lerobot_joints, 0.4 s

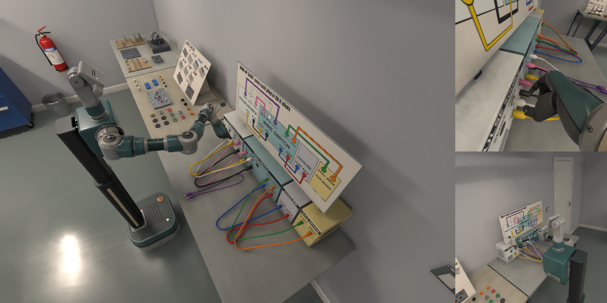R joints 83 21 -93 72 45 -102 156, 694 -141 1004, 48 -4 -88, -11 -99 -2, 18, tips 13 24 124, 15 72 126, 7 43 68, -10 41 60, -22 40 54. Torso joints 751. Base. Camera 209 -992 1979, 32 57 -76, 88 -48 1
{"j1.pos": 83.5, "j2.pos": 20.6, "j3.pos": -93.1, "j4.pos": 72.2, "j5.pos": 45.1, "j6.pos": -102.0, "j7.pos": 156.4, "grip.pos": 19, "thumb_x.pos": 13.0, "thumb_y.pos": 24.2, "thumb_z.pos": 123.7, "index_x.pos": 15.0, "index_y.pos": 71.5, "index_z.pos": 125.5, "middle_x.pos": 6.6, "middle_y.pos": 43.2, "middle_z.pos": 68.0, "ring_x.pos": -9.8, "ring_y.pos": 41.4, "ring_z.pos": 59.8, "little_x.pos": -21.6, "little_y.pos": 39.7, "little_z.pos": 53.9, "t1.pos": 750.8, "forward.pos": 0.0, "left.pos": 0.0, "turn_left.pos": 0.0}

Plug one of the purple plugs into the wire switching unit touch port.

{"j1.pos": 85.2, "j2.pos": 40.6, "j3.pos": -90.3, "j4.pos": 100.3, "j5.pos": 48.4, "j6.pos": -95.0, "j7.pos": 145.9, "grip.pos": 21, "thumb_x.pos": 13.9, "thumb_y.pos": 22.0, "thumb_z.pos": 123.9, "index_x.pos": 15.0, "index_y.pos": 72.5, "index_z.pos": 125.4, "middle_x.pos": 6.6, "middle_y.pos": 43.4, "middle_z.pos": 73.5, "ring_x.pos": -9.8, "ring_y.pos": 40.6, "ring_z.pos": 65.5, "little_x.pos": -20.5, "little_y.pos": 38.6, "little_z.pos": 57.8, "t1.pos": 749.5, "forward.pos": -0.2, "left.pos": -0.1, "turn_left.pos": 0.0}
